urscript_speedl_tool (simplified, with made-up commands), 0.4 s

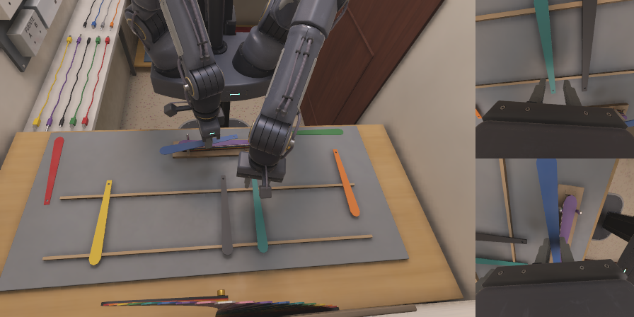R -44 633 447, 0 100 0, -28 0 96, 19. L 94 637 311, 0 100 0, -99 0 11, 35. Base. Camera 1552, 6 85 52, 100 -7 0

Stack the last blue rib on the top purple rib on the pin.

right: speedl(in_tool([-0.112, 0.033, 0.013, -0.01, 0.00, 0.42]), a=5)
right: rq_move(224)
left: speedl(in_tool([0.048, -0.033, 0.083, -0.01, 0.00, -0.42]), a=5)
left: rq_move(173)
set_base([0.000, 0.000, 0.000])
